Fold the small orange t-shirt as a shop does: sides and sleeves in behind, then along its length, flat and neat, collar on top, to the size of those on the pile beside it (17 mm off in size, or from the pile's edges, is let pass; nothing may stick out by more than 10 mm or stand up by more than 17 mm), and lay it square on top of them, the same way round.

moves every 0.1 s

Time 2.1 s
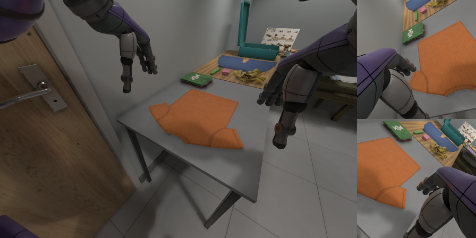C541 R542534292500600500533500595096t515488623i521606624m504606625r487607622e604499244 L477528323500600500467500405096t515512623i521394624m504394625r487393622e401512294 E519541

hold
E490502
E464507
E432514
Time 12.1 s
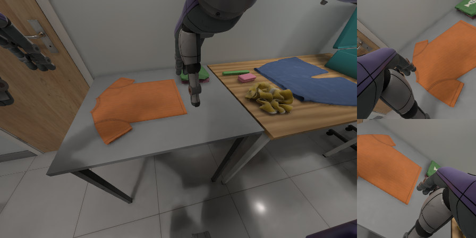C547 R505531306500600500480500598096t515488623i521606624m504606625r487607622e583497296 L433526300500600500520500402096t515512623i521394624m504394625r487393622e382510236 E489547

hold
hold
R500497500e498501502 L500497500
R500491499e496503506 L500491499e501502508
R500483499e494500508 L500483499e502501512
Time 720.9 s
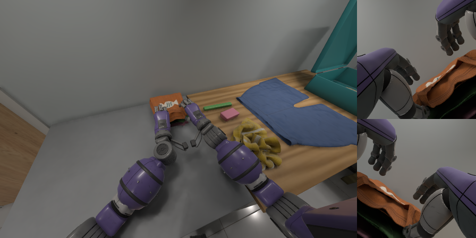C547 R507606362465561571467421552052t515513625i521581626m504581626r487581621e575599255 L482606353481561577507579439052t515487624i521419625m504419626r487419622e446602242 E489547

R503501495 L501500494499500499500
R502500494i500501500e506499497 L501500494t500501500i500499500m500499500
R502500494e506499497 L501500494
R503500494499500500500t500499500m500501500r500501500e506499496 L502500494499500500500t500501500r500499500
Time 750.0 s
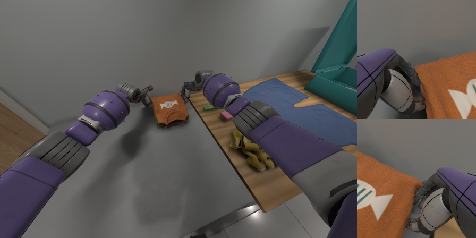C547 R509612394480598494471500596028t515526625i521568625m504568625r488569621e554561305 L461612383535593514539500408020t516469622i521434624m504433625r488435621e431564281 E489547

R498499499 L505499501t500502501i500499501
L505499501r500502500
R498500500 L504499501t500502501
L503499501t500502501m500501500r500502500
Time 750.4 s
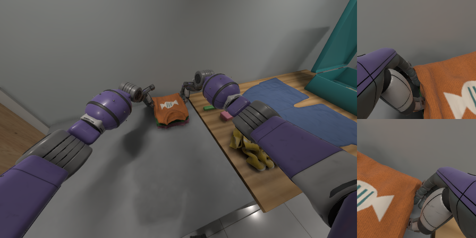C547 R508611394480598494471500596028t515526625i521568625m504568625r488569621e554561305 L463611384535593514539500408022t515470623i521433625m504433625r488437621e432564282 E489547

L502500501
Li500501500r500501500
R500500499 L501500500
Lr500501500
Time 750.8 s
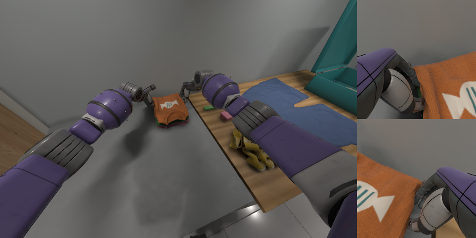C547 R508611394480598494471500596028t515526625i521568625m504568625r488569621e554561305 L463611384535593514539500408022t515472624i521434625m504434625r488438621e433563282 E489547

R500500500 L500500500
hold
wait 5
R501500500 L498500500
R502500501 L497500499
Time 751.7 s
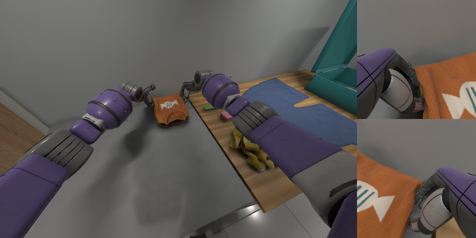C547 R508611394480598494471500596028t515526625i521568625m504568625r488569621e554561305 L463611384535593514539500408022t515472624i521434625m504434625r488439621e433563282 E489547

R503500501t500499500m500501500 L495500499
R503500501 L494501498e493498498
R504500501 L494501498
R505500501 L494500498
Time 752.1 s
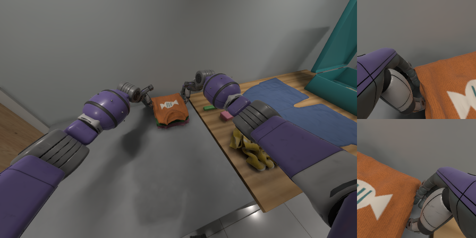C547 R509611394480598494471500596029t515525625i521568625m504569625r488569621e554561305 L461611383534593514539500408022t515472624i521434625m504434625r488439621e431563281 E489547

R505500501i500501500r500501500 L493500498
R504500501 L493500497
R504500501t500498500i500502500m500501500r500502500 L494500496
R504499501i500501500 L494499496t500501500i500499500m500499500r500498500
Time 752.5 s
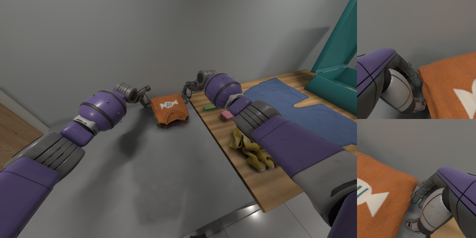C547 R511611395480598494471500596030t515525625i521570625m504569625r488570621e555561305 L458611382535593514539500408022t515472624i521434625m504434625r488439621e428564280 E489547

R505497501t500497500i500502500m500502500r500502500 L495498495500501501500t500503500i500498500m500498500r500494500
R504495501i500502500m500502500r500502500 L495497493t500506500i500495500m500494500r500490500
R505494501t500498500i500502500m500503500r500502500 L495496492499501502500t500503500i500498500m500497500r500493500
R504494501t500498500i500502500r500502500 L495495493t500505500i500495500m500495500r500492500
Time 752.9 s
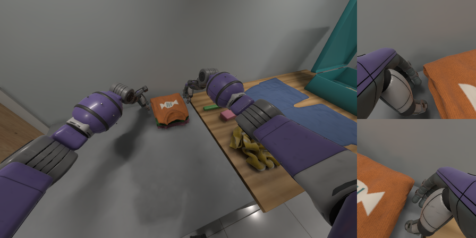C547 R513610395480598494471500596035t515522625i521572625m504572625r487573621e556560305 L456610379533593514538500407031t515476624i521430625m504430625r488430621e424564278 E489547

R503494501t500498500i500502500m500502500r500502500 L496495493500501501500t500503500i500497500m500498500r500497500
R502495501t500498500i500502500m500502500 L497496494500501501500t500504500i500496500m500496500r500496500
R502497500r500501500 L499497497499501501500m500498500
L499498499
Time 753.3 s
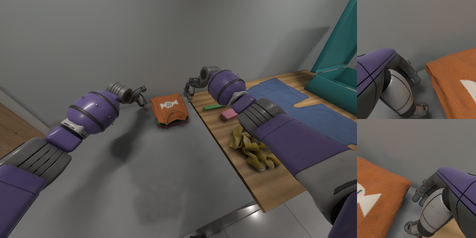C547 R514607395480598494471500596039t515520625i521574625m504574625r487574622e557560305 L454608377532594513537500407039t515480624i521426625m504426625r488426621e421564277 E489547

hold
R500500500
L500500500
Rr500501500 Lt500501500i500499500m500499500
R500497499501500500500 L501498499501500501500
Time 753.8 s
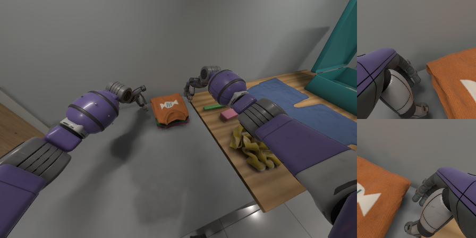C547 R514607395480598494471500596040t515519625i521574625m504575625r487575622e557560305 L454608377531594513537500407040t515481624i521425625m504425625r488425621e421564277 E489547

R499494498502500500500t500498500i500502500m500502500r500502500 L502494499501501502500t500502500i500498500m500498500r500498500
R500491497503499499500 L503490498502501503500
R499488496504499499500t500497500i500502500m500502500r500502500 L503486498503502505500t500503500i500498500m500498500r500497500
R499487494506499499500i500502500m500502500r500502500 L504486497503502506500i500498500m500498500
